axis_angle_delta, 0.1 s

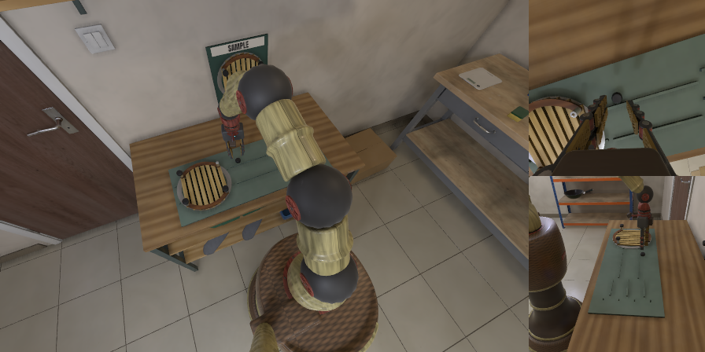R 677 24 85, 1 0 -100, -28 -96 0, 40. Camera 42 164 938, 46 -21 -86, -41 -91 0

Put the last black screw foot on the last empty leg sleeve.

position: 0.0 0.0 -0.5
